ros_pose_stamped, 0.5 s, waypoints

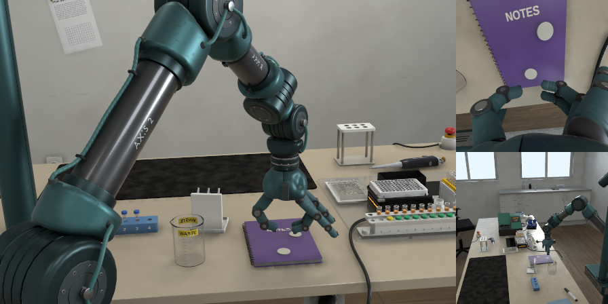R 402 453 67, 0 0 -100, 99 -16 0, 30, tips 0 -25 129, 35 102 129, 12 22 130, -12 22 130, -35 102 129. Camera 210 -661 619, 6 95 -31, 100 -8 -3
pose: {position: {x: 0.4015, y: 0.4532, z: 0.0665}, orientation: {x: 0.761, y: 0.649, z: -0.002, w: 0.001}}
gripper: {position: 0.0297}
thumb: {thumb_x: 0.0000, thumb_y: -0.0254, thumb_z: 0.1287}
index: {index_x: 0.0345, index_y: 0.1024, index_z: 0.1292}
middle: {middle_x: 0.0115, middle_y: 0.0224, middle_z: 0.1304}
ring: {ring_x: -0.0115, ring_y: 0.0224, ring_z: 0.1304}
little: {little_x: -0.0345, little_y: 0.1024, little_z: 0.1292}

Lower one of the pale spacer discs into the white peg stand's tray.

pose: {position: {x: 0.3996, y: 0.4541, z: 0.0132}, orientation: {x: 0.761, y: 0.649, z: -0.002, w: 0.001}}
gripper: {position: 0.0295}
thumb: {thumb_x: 0.0000, thumb_y: -0.0250, thumb_z: 0.1286}
index: {index_x: 0.0345, index_y: 0.1032, index_z: 0.1284}
middle: {middle_x: 0.0115, middle_y: 0.0227, middle_z: 0.1305}
ring: {ring_x: -0.0115, ring_y: 0.0227, ring_z: 0.1305}
little: {little_x: -0.0345, little_y: 0.1031, little_z: 0.1285}
